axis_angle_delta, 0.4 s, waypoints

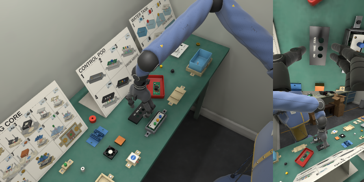R 762 -42 841, 0 0 -100, -98 22 0, 68, tips 0 -46 177, 15 44 178, -15 44 178. Camera 488 703 1888, 24 -61 -75, -93 -37 0

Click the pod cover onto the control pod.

position: 0.0 0.1 -0.5; rotation: 0.44 -0.89 0.06 0.3; gripper: 6.8; thumb: 0.0 0.0 0.0; index: 0.0 0.0 0.0; middle: 0.0 0.0 0.0
